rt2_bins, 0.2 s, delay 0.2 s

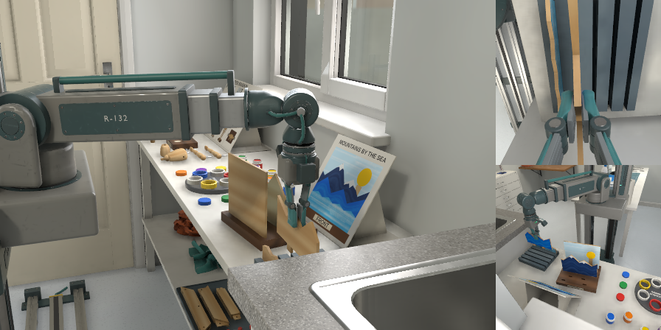R 532 -215 160, 0 -1 -100, 100 -3 0, 5. Camera 101 -1089 562, 33 90 -28, 94 -35 0

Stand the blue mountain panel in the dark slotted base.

0 149 154 147 130 128 133 255
